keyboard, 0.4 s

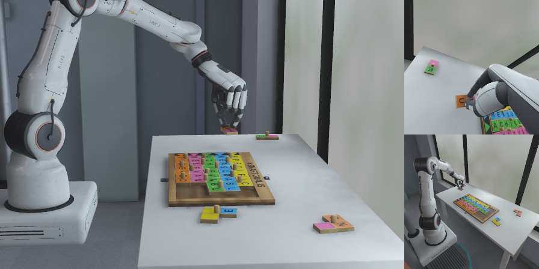R 83 362 1811, 0 100 0, 93 0 -37, 0, tips 21 52 176, 23 80 178, 9 63 92, -14 58 82, -31 58 74. Base. Camera 448, 0 22 98, 100 0 0

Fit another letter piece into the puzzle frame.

> a27 s102 q20 ring 0 2 0
